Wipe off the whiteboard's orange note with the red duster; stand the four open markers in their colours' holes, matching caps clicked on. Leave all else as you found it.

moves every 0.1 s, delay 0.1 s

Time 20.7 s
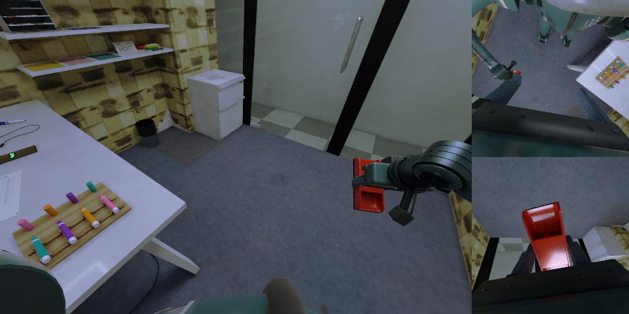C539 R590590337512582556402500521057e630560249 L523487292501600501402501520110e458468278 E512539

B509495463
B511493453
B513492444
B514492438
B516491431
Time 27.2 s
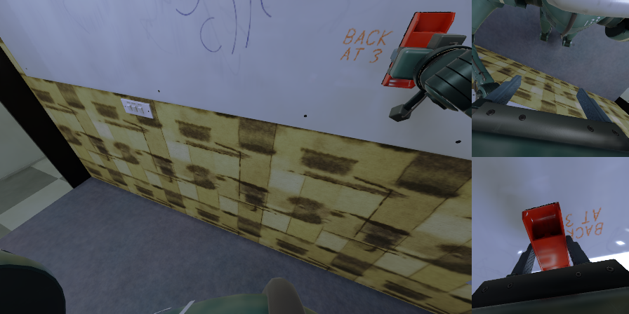C539 R600517369538500592408500538057e622552267 L523487292501600501402501520110e458468278 E512539

hold
hold
hold
hold
R502499518
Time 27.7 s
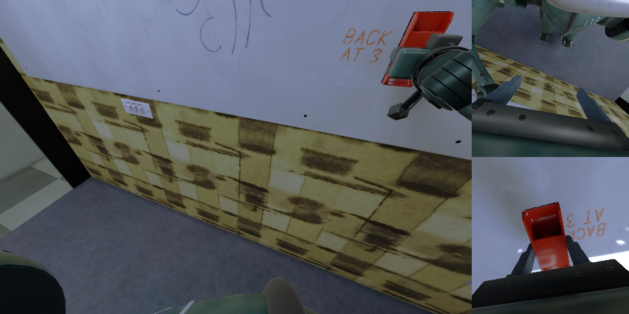C539 R600517369538500592408500538057e622552267 L523487292501600501402501520110e458468278 E512539

R504499534
R505500534
R505499521e493494510
R504498509e498496503
hold
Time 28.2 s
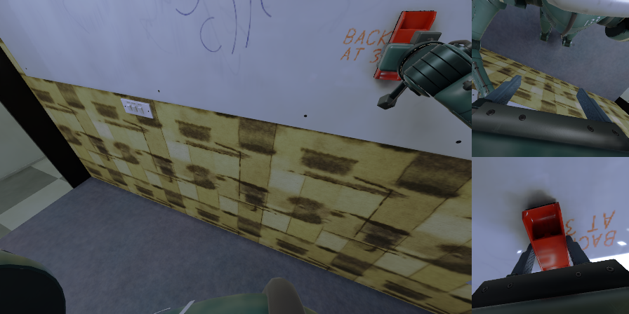C539 R603517381538500592408500538057e617551274 L523487292501600501402501520110e458468278 E512539

R500501502
hold
R498501503
R485500509
R471500517
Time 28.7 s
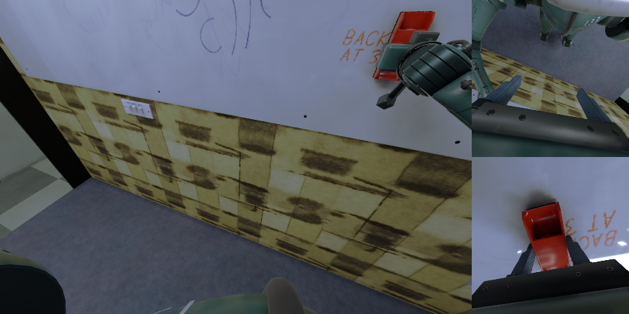C539 R601517383539500592408500539057e615551276 L523487292501600501402501520110e458468279 E512539

R461501521
R459501522e472495526
R457502522
R458501522
R457502522
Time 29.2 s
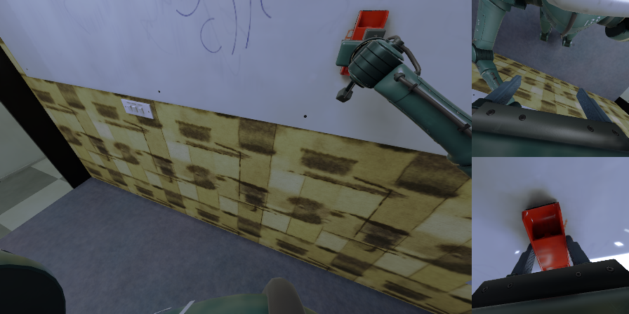C539 R579516392539500592408500539057e600549290 L523487292501600501402501520110e458468279 E512539

R463502519
R491502508e494498503
R524501494e520501489
R543501487e533504480
R545501486e532506478
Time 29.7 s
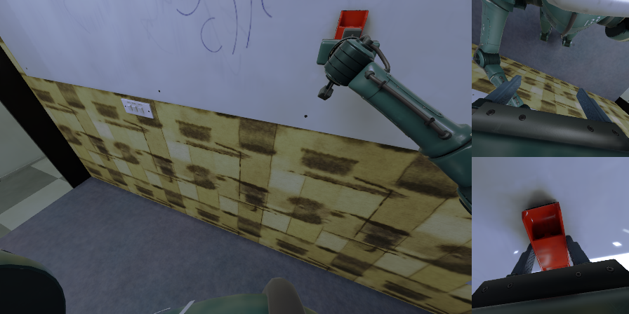C539 R580516391538500592408500538057e600549290 L523487292501600501402501520110e458468279 E512539

R544501487e531505476
R543502487e529503476
R545501486e529500474
R543501485
R530502478
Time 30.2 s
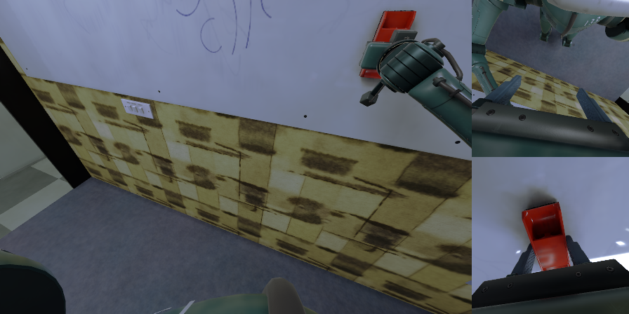C539 R599516383538500592408500538057e615550277 L523487292501600501402501520110e458468278 E512539

R515501470
R502499463
R498499463
R499500477
hold
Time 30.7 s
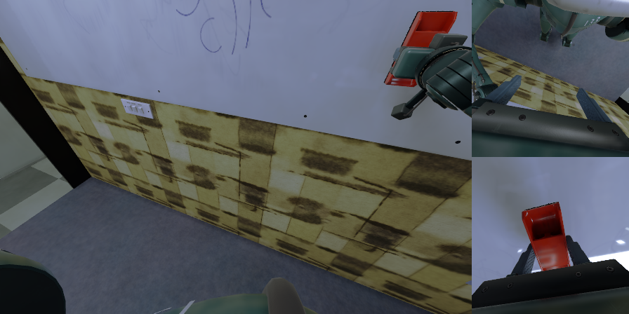C539 R602517367538500592408500538057e623552265 L523487292501600501402501520110e458468278 E512539

hold
hold
R492508480495499502500e507496490
R485519463490498504500
R487533466485497505500
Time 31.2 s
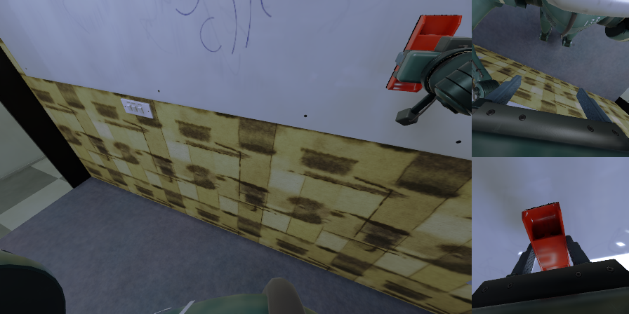C539 R599520359537507593407500537057e626551261 L523487292501600500402501520110e458468278 E512539

R491547478482497505500
R494555485481497505500
R494556486481497506500e505504487
R494554485481497506500
R494553485481497506500
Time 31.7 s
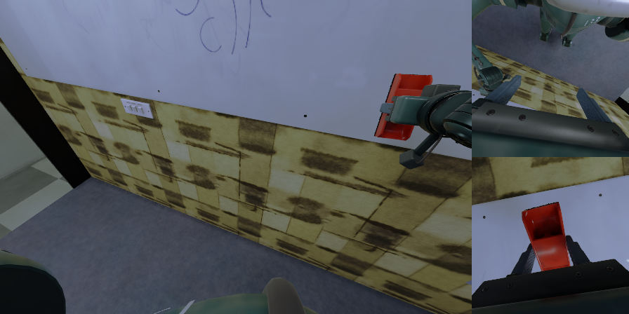C539 R595548350529541586405502531057e629554254 L523487292501600501402501520110e458468278 E512539

R494554485481496506500
R494554484482496506500
R494553484482497506500
R494553484481497506500e501505494
R494553484481496506500
